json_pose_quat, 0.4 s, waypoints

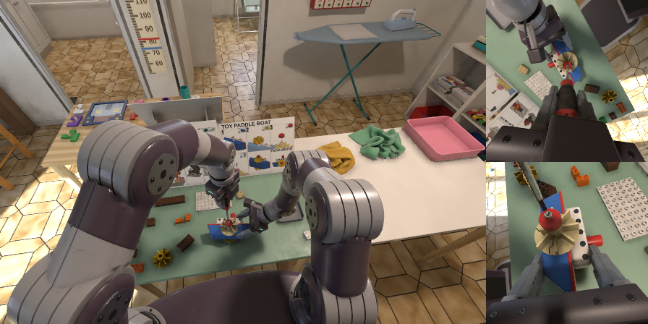R 384 -76 69, 12 66 -74, 99 -17 1, 69. L 384 -27 281, 1 0 -100, -66 75 0, 30. Base. Camera 18 -16 901, 63 -12 -77, -19 -98 0
{"right": {"position": [0.384, -0.076, 0.069], "rotation": [0.228, -0.712, -0.603, -0.280], "gripper": 0.069}, "left": {"position": [0.384, -0.027, 0.281], "rotation": [0.003, -0.353, 0.936, 0.001], "gripper": 0.030}, "base": [0.000, 0.000, 0.000]}

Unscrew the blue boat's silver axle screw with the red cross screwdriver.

{"right": {"position": [0.384, -0.076, 0.070], "rotation": [0.228, -0.712, -0.602, -0.281], "gripper": 0.059}, "left": {"position": [0.385, -0.030, 0.278], "rotation": [0.010, -0.006, 1.000, -0.003], "gripper": 0.021}}
